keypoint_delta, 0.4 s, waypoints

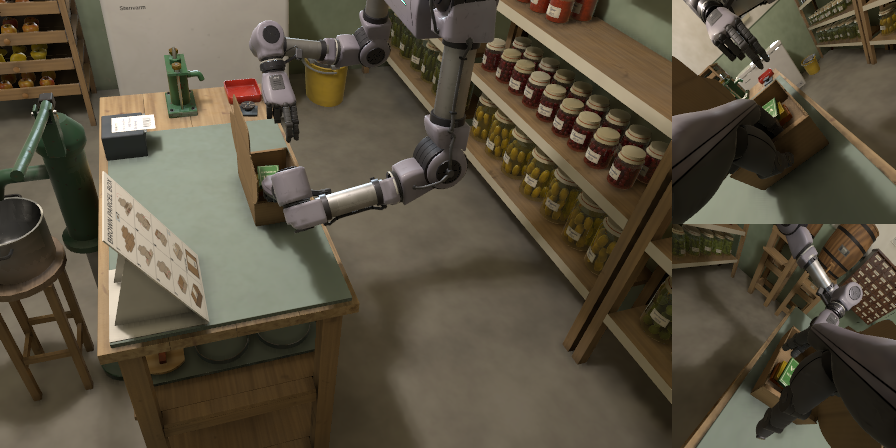R -87 776 1276, 0 100 0, 35 0 -94, 96, tips 15 -12 123, 26 106 124, 5 106 126, -11 40 66, -27 37 59. L -70 872 1046, -4 99 16, 25 17 -95, 5, tips 15 -41 123, 22 -61 125, 5 -60 124, -12 -43 55, -28 -40 51. Base. Camera 1726, 4 66 75, 100 -6 0

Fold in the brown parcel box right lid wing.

R433502548508509480504489480t500500500i500500501m500500500r500500500l500500499 L502512501499499504501501495t502488496i499510496m500507497r500500500l500500500 B500500500
